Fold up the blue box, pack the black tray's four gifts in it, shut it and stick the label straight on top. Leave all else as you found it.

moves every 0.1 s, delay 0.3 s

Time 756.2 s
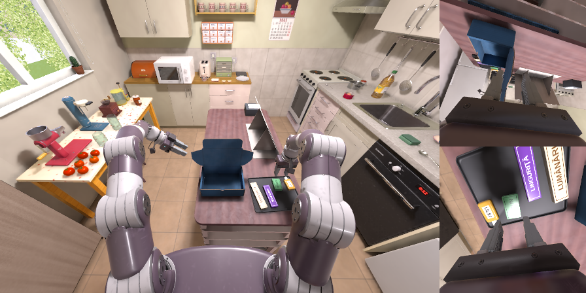C544 R588668369501600500400501503044e569570316 L459641388573568506492500600040e434577323

R501498499
R508498499500498500500
R517497499500496500500
R526496499500494500500
R531495499500493500500
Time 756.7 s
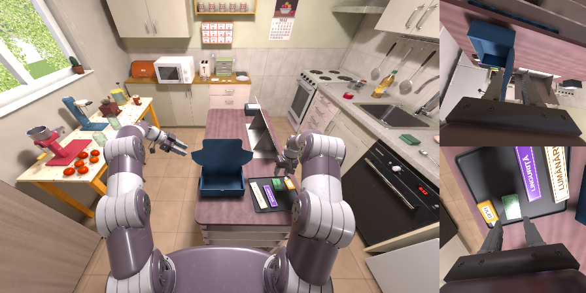C544 R588669369500600500400500502044e569570316 L459641388573568506492500600040e434577323

R529496499501493500500
R522497498501494500500
R512501498500497499500
R504504499
R500504499
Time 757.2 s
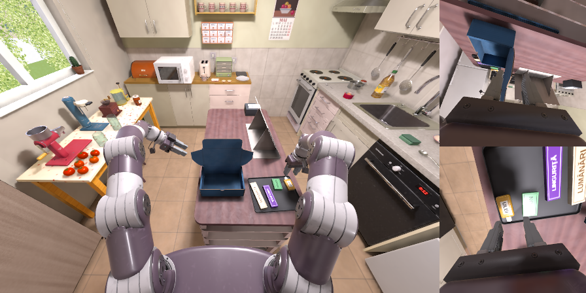C544 R602667369499600500400499491044e576572315 L459641388573568506492500600040e434577323

hold
R499500499
hold
R498499499
R492498499500502500500
R483497499500504500500
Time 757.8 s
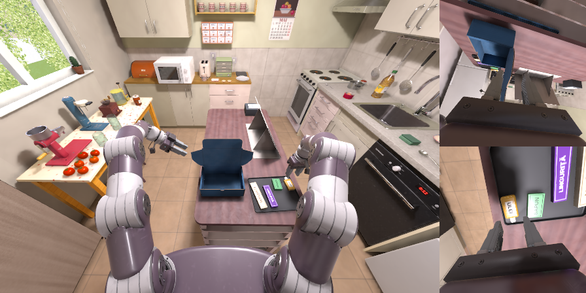C544 R604669369500600500401500489044e578574316 L459641388573568506492500600040e434577323

R474496499500506500500
R469495499500507500500
R470495500500507500500
R477497500500506501500
R488502499
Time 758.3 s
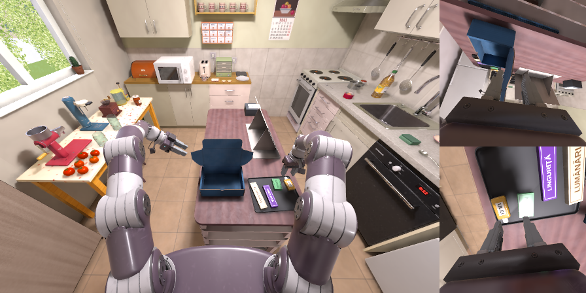C544 R596668369500600500400500496044e574572316 L459641388573568506492500600040e434577323

R496506498
hold
R500501499
hold
hold
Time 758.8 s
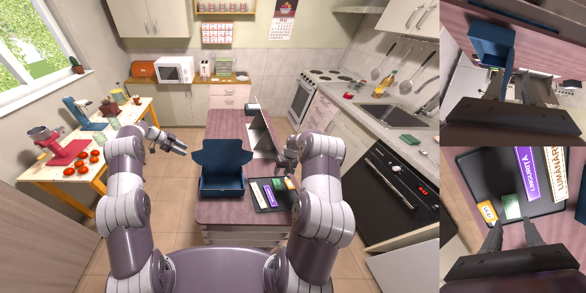C544 R588669369500600499400500503044e569570316 L459641388573568506492500600040e434577323

R508498499501498500500
R518497499501496499500
R527496499501494499500
R531495499501493500500
R529495499501493500500
R523497499500494499500
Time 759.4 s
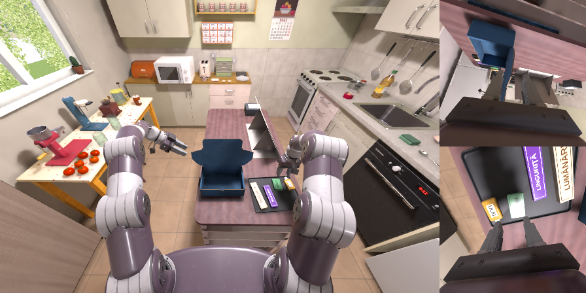C544 R593668369500600500400500499044e571570315 L459641388573568506492500600040e434577323

R513501499
R503506499
hold
R499501499
hold
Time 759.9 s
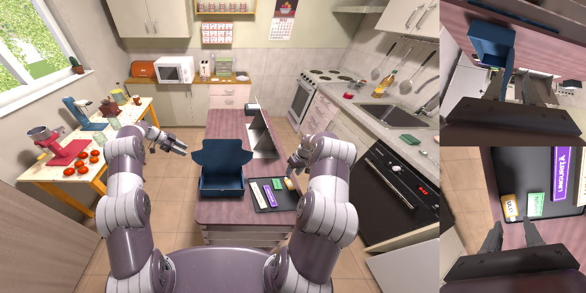C544 R604668369500600501401500489044e577573315 L459641388573568506492500600040e434577323

hold
R492498499500502500500
R483497499500504500500
R473495499500506500500
R468495498499507501500
R471495498499507501500
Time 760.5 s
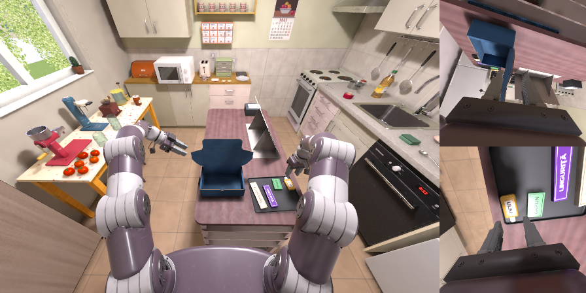C544 R603669369501600501400501491044e577573316 L459641388573568506492500600040e434577323

R477497498499505501500
R487502499500503501500
R496506499
R500504499500500500500
R501501499
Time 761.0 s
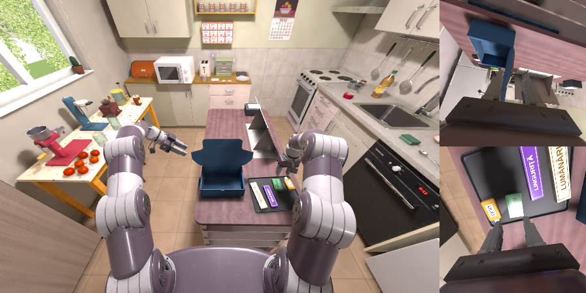C544 R589667369500600500400500502044e570569315 L459641388573568506492500600040e435577323

hold
hold
R508498499501498500500
R517497500501496500500
R527495499501494500500
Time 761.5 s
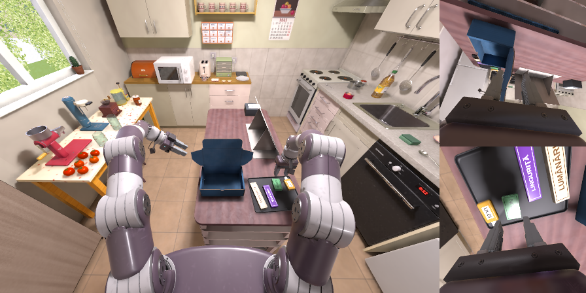C544 R588669369500600500400500503044e569570316 L459641388573568506492500600040e434577323

R532495499501492499500
R529496499501493499500
R522497499500495499500
R512501499500497499500
R504505499
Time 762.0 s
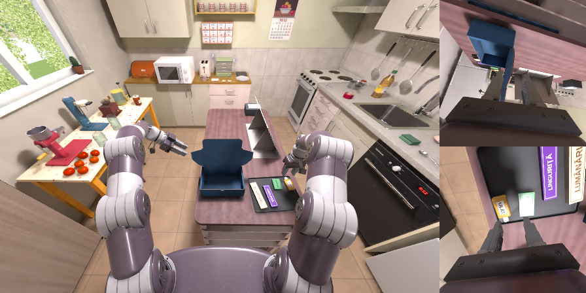C544 R600667369500600501400500493044e574571315 L459641388573568506492500600040e434577323

R500504499
hold
hold
hold
R492498499500502500500
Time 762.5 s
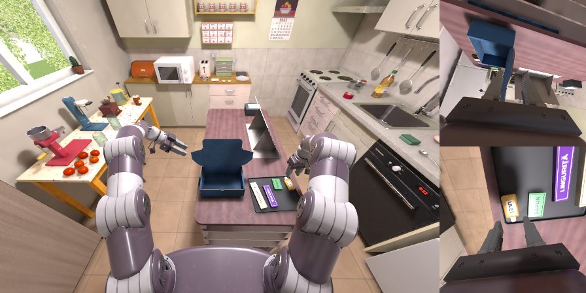C544 R604669369501600501401501489044e578573315 L459641388573568506492500600040e434577323

R482497499500504501500
R473495499500506501500
R468495498499508500500
R470495498499507500500
R477497498499505501500
R487502499499503501500
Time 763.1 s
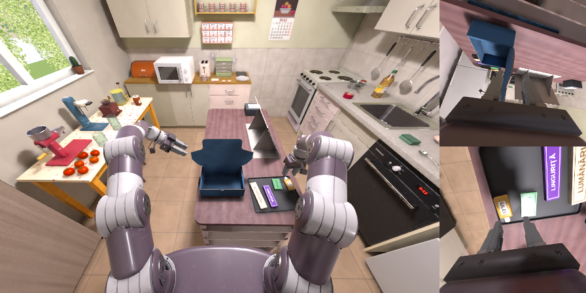C544 R598668369500600501400500494044e574571315 L459641388573568506492500600040e434577323

R496506499
hold
hold
hold
R500499499
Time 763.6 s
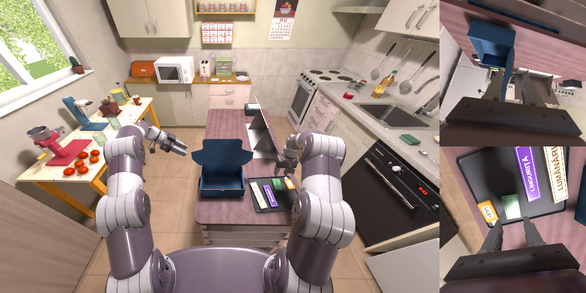C544 R588668369500600499400500503044e569570316 L459641388573568506492500600040e434577323

R501499499
R508498500501498500500
R517497500501496500500
R527497499501494500500
R532496499501493499500
R529496499501493499500
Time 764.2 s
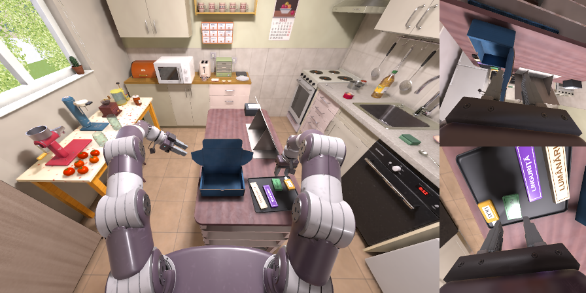C544 R589669369500600500400500501044e570570316 L459641388573568506492500600040e434577323

R523497499501495499500
R512501499
R503505499500499500500
R500504499
hold
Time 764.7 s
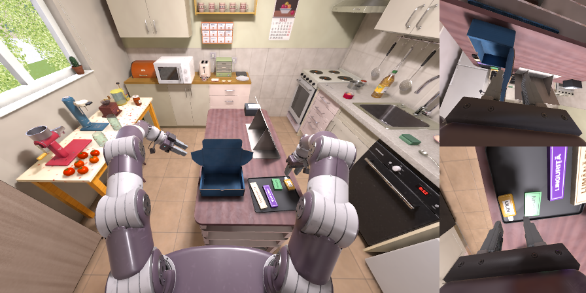C544 R603667369500600501400501490044e577572315 L459641388573568506492500600040e434577323

hold
hold
R491498499500502500500
R482497499500504500500
R473495498499506500500
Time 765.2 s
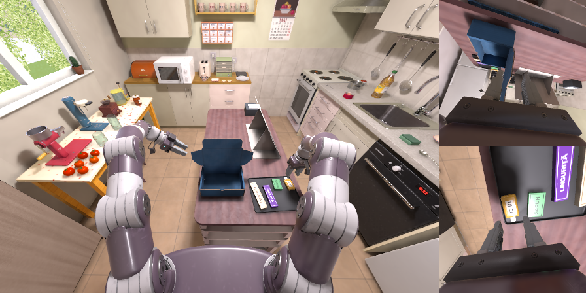C544 R604669369500600501401500489044e578573315 L459641388573568506492500600040e434577323

R469495498499507500500
R471495499499507501500
R477497498499506501500
R487502498
R496506499
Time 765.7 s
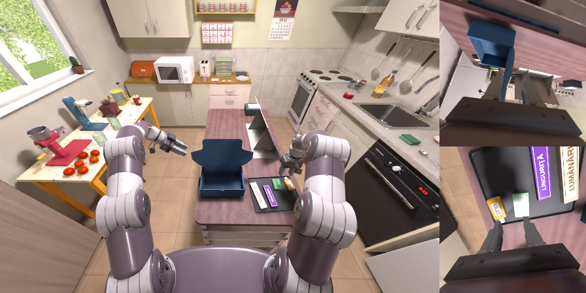C544 R593667369501600500400501499044e572570315 L459641388573568506492500600040e434577323

hold
hold
R500499499
hold
R501499499
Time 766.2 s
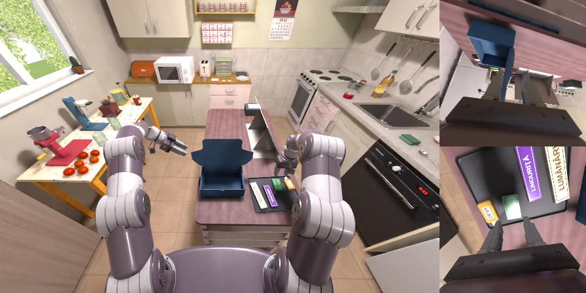C544 R588669369500600499400500503044e569570316 L459641388573568506492500600040e434577323

R508498499501498500500
R517498499501496500500
R526496499501494500500
R531496499501493499500
R528496499501493499500
R522497499501494499500
R512501499
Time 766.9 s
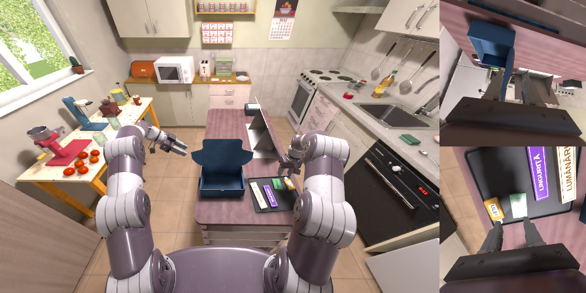C544 R595668369500600500400500497044e573571315 L459641388573568506492500600040e434577323

R504506499
R500504499
hold
hold
hold
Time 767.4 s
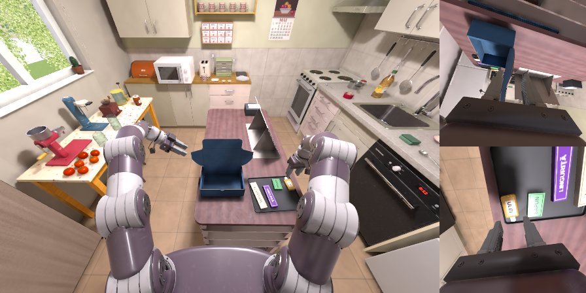C544 R604669369501600501401501489044e577573315 L459641388573568506492500600040e434577323

R492498499500502500500
R483497499499504500500
R473496499499506501500
R468495499499507501500
R470495499499507501500
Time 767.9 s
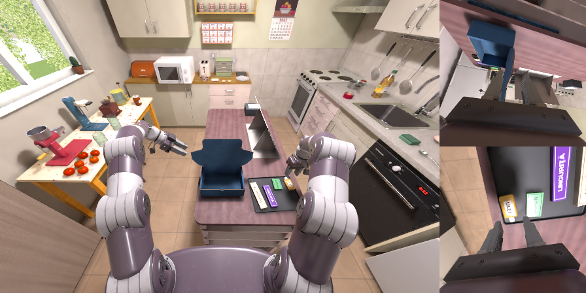C544 R602669369501600501400501491044e577573315 L459641388573568506492500600040e434577323

R477497498499506501500
R487501499
R496506499
hold
hold
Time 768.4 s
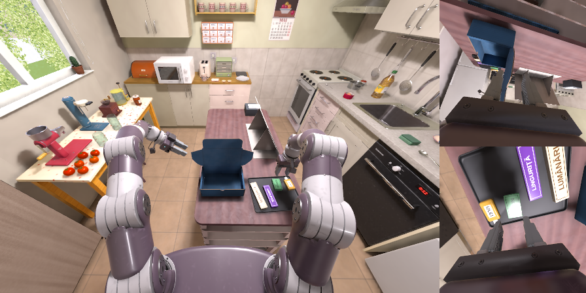C544 R588667369500600500400500503044e570569315 L459641388573568506492500600040e435577323

R500499499
hold
R501499499
R508498499501498499500
R517497499501496499500
R526496499501494500500
R531495499501492500500
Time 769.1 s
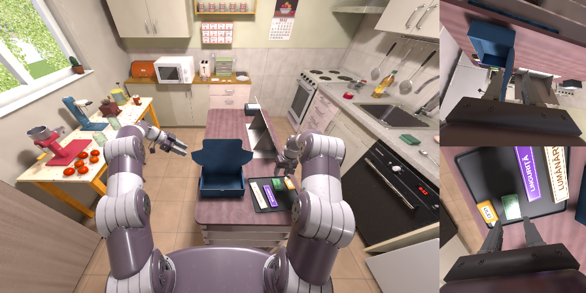C544 R588669369500600500400500503044e569570316 L459641388573568506492500600040e434577323

R530496499501493499500
R523497499501495499500
R512501499500497499500
R503505499
R500504499
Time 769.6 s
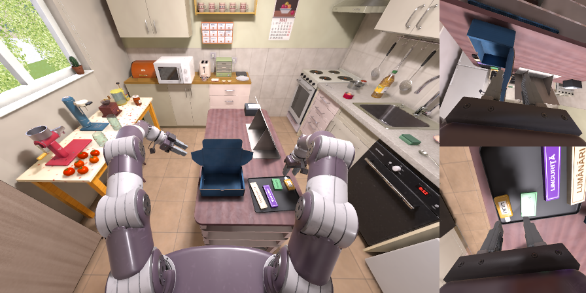C544 R601667369500600501400500492044e576572315 L459641388573568506492500600040e434577323

hold
hold
hold
R492498499500502500500
R483497499500504501500
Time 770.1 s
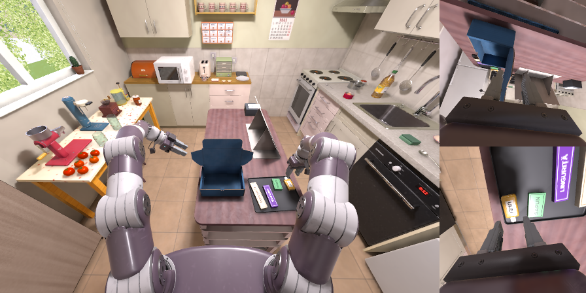C544 R604669369501600501401501489044e578573315 L459641388573568506492500600040e434577323

R473496499500506501500
R468495498499508500500
R471495498499507500500
R477497498499505501500
R487501499500503501500
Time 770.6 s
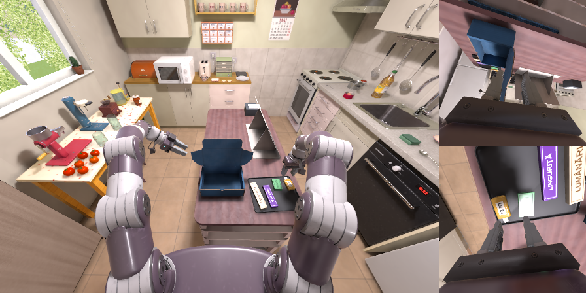C544 R596668369500600501400500496044e574571315 L459641388573568506492500600040e434577323

R496505499
R500505499
hold
hold
hold
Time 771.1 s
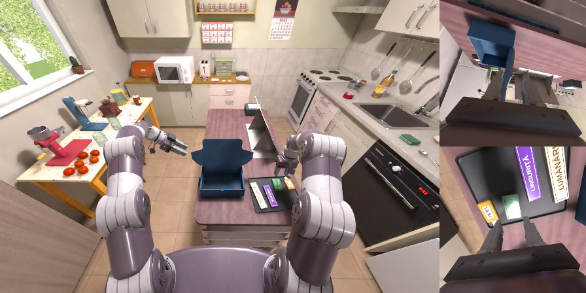C544 R588669369500600500400500503044e569569315 L459641388573568506492500600040e434577323

R508497499500498500500
R517496499500496500500
R526496499500494500500
R531496499500493500500
R529496499500493500500
R522497499500494500500
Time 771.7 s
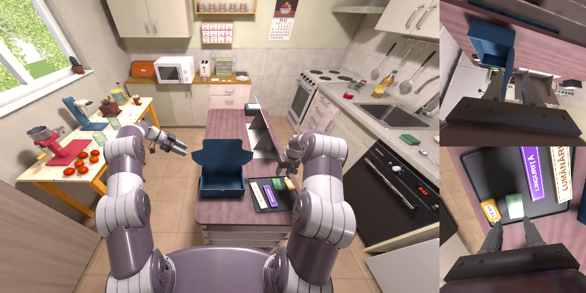C544 R592668369500600500400500500044e571570315 L459641388573568506492500600040e435577323

R512501499
R504505500
R500504499
hold
hold
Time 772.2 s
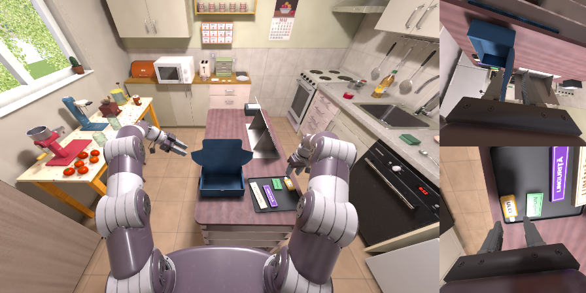C544 R604667369499600500401499489044e577573316 L459641388573568506492500600040e434577323

hold
R492499499500502500500
R482498499500504500500
R473496499500506500500
R468495499500507500500
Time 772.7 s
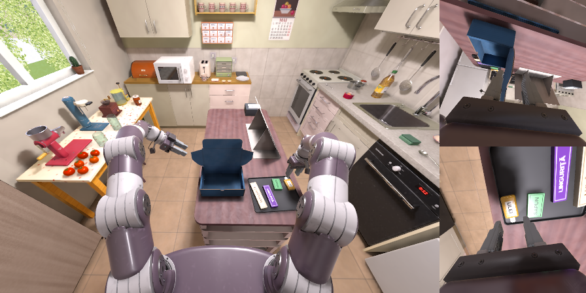C544 R604669369500600500401500490044e578574316 L459641388573568506492500600040e434577323

R470495499500507500500
R477497499500506500500
R488502499
R496506499
R500504499
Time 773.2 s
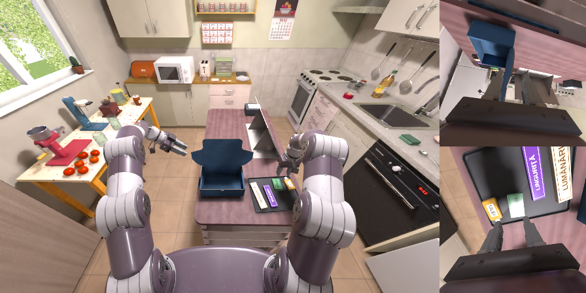C544 R590667369500600500400500501044e571570315 L459641388573568506492500600040e435577323

R500501499
hold
hold
R508498499500498500500
R518497499500496500500
R527496498500494500500
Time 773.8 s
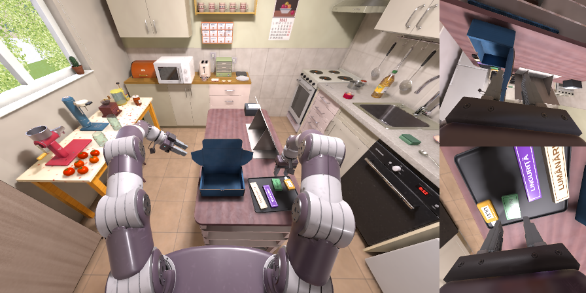C544 R588669369500600500400500503044e569570316 L459641388573568506492500600040e434577323

R531495498500492500500
R529496498501493500500
R523497498501494500500
R512502498
R504505500500499499500
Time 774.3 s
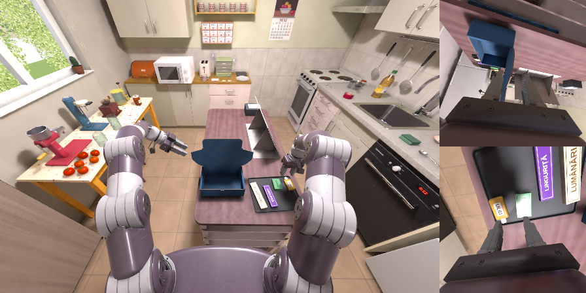C544 R598668369500600499400500494044e574572316 L459641388573568506492500600040e434577323

hold
R499501499
hold
hold
R492498499500502500500
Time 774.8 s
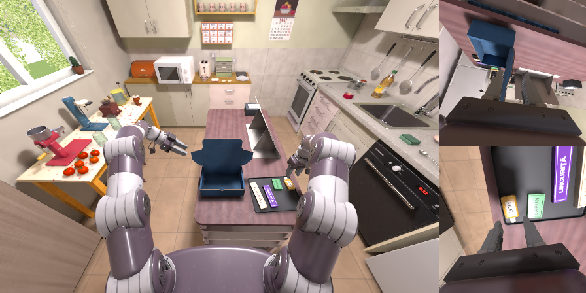C544 R604669368500600500401500489044e578574316 L459641388573568506492500600040e434577323

R483497499500504500500
R473495499500506500500
R468494499500508500500
R470495499500508500500
R477497499500506501500
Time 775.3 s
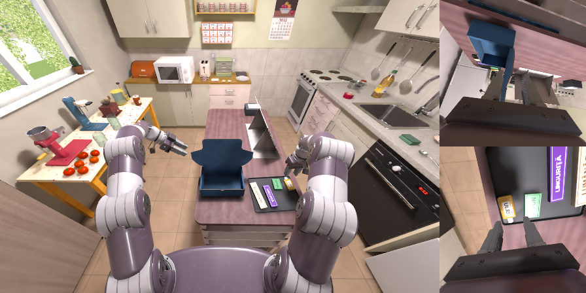C544 R601669369500600500400500491044e576573316 L459641388573568506492500600040e434577323

R488502499
R496506499
R500504499500500500500
hold
R500499499
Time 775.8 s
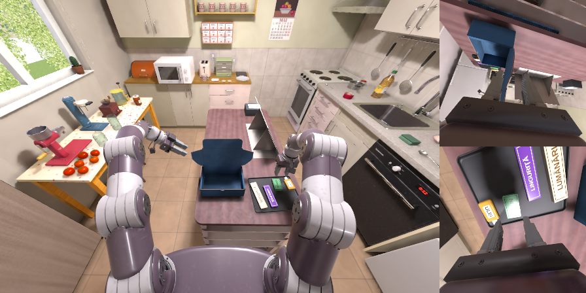C544 R588667369500600500400500503044e569569315 L459641388573568506492500600040e435577323

hold
R501499499
R508498499500498500500
R517497499501496500500
R526497499501494500500
R531496499501493499500
R530496499501493499500
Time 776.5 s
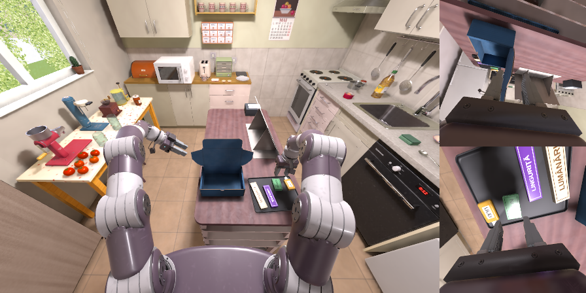C544 R589669369500600500400500502044e570570316 L459641388573568506492500600040e434577323

R523497499501494499500
R513501499
R504505499
R500504499
hold
